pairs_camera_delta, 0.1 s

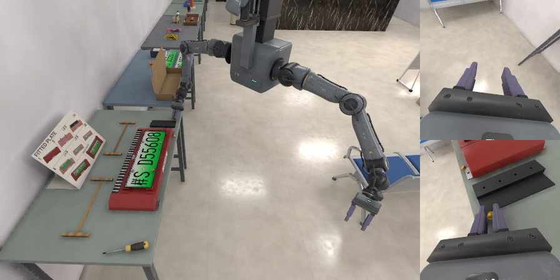R -276 -175 1847, -24 95 -21, -96 -19 21, 17. L 617 353 1008, -51 86 -6, -76 -43 48, 56. Base. Camera 1100, 1 -76 -66

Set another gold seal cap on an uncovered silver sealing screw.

R: position x=-2 y=-12 z=-18 rotation rx=+0.0 ry=+0.8 rz=+0.6 grip=-17 | L: position x=+0 y=+0 z=+0 | base forward=+0 left=+0 turn_left=+0.0
